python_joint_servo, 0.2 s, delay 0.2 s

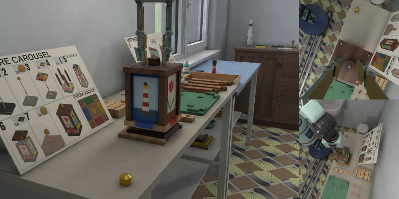R joints 17 33 107 0 40 -122, 724 -215 248, 0 0 -100, 97 25 0, 49. Torso joints 144. Camera 329 661 384, 41 -87 -27, -91 -43 0
arm.servo_j([0.300, 0.568, 1.870, 0.000, 0.701, -2.125])
arm.gripper.move(0.049)
torso.move(0.144)

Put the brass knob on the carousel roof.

arm.servo_j([0.298, 0.549, 1.862, 0.000, 0.729, -2.123])
